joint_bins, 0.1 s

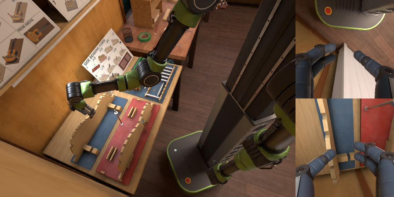R joints 4 25 71 -20 -70 -142, 650 -282 1029, -11 8 -99, -76 63 13, 34, tips 0 -26 145, 12 25 146, -12 25 146. L joints -3 -17 40 2 -63 1, 35 220 661, 0 0 -100, -100 0 0, 34, tips 0 26 146, 12 -25 147, -12 -25 147. Torso joints 841. Base. Camera 388 295 1846, -9 -56 -83, -95 30 -10

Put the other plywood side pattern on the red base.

129 132 122 128 130 128 67 128 128 128 128 128 128 128 128 128 128 128 128 128 128 128 69 128 128 128 128 128 128 128 128 128 128 128 128 128
